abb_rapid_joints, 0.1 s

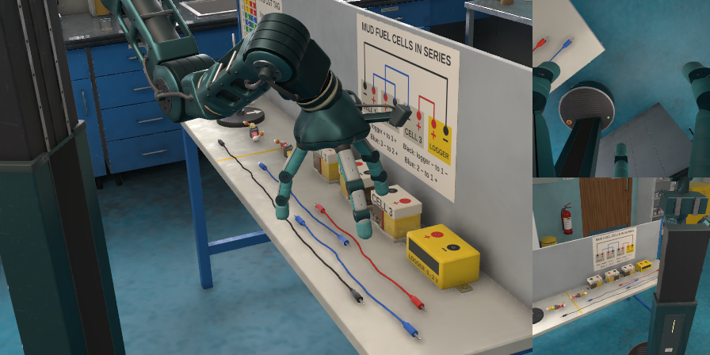R joints 45 44 76 45 -113 98, 501 -317 304, 11 -8 -99, -57 -82 0, 148, tips 0 -84 153, 73 42 153, -73 42 153. Torso joints 797. Base. Camera 602 -1207 743, -20 89 -40, 98 19 -7
MoveAbsJ [45.1,43.9,76.4,45.0,-113.1,98.2], vmax, fine, tool0;
g_MoveTo 147.8;
Set_thumb [0.0,-84.1,152.5];
Set_index [72.7,42.0,152.6];
Set_middle [-72.7,42.0,152.6];
Set_torso [797.4];
Set_base [0.0,0.0,0.0];

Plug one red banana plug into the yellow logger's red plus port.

MoveAbsJ [45.1,43.9,76.3,45.0,-113.0,98.2], vmax, fine, tool0;
Set_base [-0.2,0.0,0.0];
